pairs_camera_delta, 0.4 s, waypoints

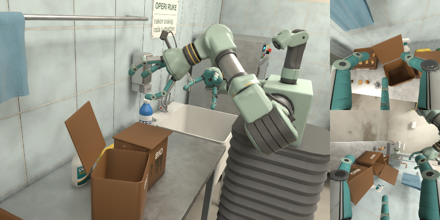R 162 -76 1141, -42 63 -66, -52 -76 -39, 142, tips 0 -82 147, 71 41 147, -71 41 147. L -66 -87 820, -86 41 31, 9 -49 87, 81, tips 0 49 147, 42 -24 147, -42 -24 147. Camera 722, 8 -94 -34

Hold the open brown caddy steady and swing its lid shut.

R: position x=-36 y=+87 z=-40 rotation rx=+17.3 ry=-14.9 rz=+16.2 | L: position x=-68 y=+13 z=+16 rotation rx=+0.8 ry=-5.8 rz=-12.4 grip=+1 thumb thumb_x=+0 thumb_y=+1 thumb_z=+0 index index_x=+0 index_y=+0 index_z=+0 middle middle_x=+0 middle_y=+0 middle_z=+0
